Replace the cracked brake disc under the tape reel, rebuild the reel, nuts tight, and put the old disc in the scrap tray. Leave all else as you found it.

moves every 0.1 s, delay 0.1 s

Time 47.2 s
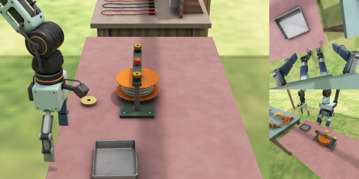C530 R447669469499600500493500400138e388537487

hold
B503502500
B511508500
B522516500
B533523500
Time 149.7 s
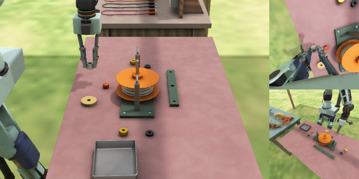C530 R453686610499600498600501499024e435544560

R500532500
R500521500
R500512500
R500506500
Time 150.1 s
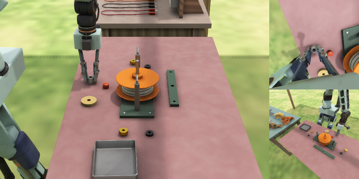C530 R453699610500600499600500499024e440552568

R500502500
hold
hold
R500501500500500500517
R500500500500500500522
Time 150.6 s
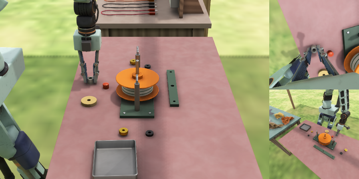C530 R453699610500600499600500499024e440553569

hold
hold
R501499500
R501498500
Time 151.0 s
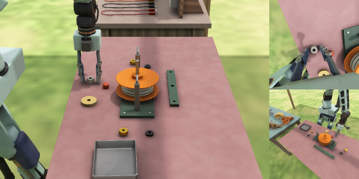C530 R453699610500600499600500499046e440553569

R500492500
R500484500
R501470499
R503458498500500500513
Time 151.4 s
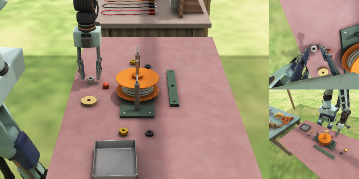C530 R453694610500600499600500499047e439551567

R507452495
R513450492
R521453488
R527458484
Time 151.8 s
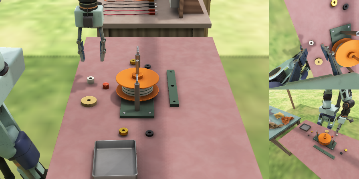C530 R457673608501600499600499499060e432540555

R534465479
R540473476
R544481475
R546488473
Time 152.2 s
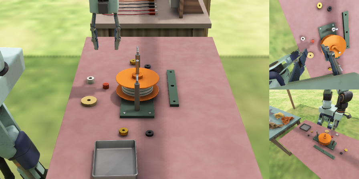C530 R473659599500600499600500499060e429536545

R546495472
R545500473
R536507480
R526516485
